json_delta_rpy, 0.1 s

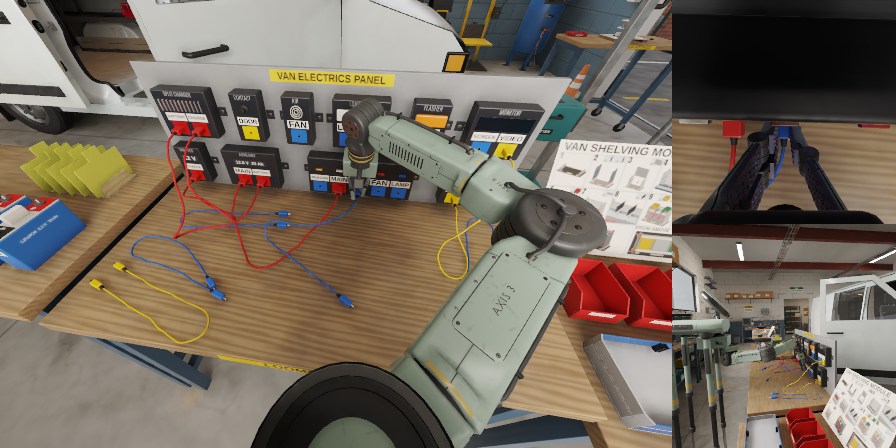R 813 30 78, 28 1 -96, 2 -100 0, 13. Base. Head 8 46. Camera 234 12 530, 69 10 -72, 15 -99 0

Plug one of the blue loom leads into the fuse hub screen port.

{"arm": {"grip": 0.00}}
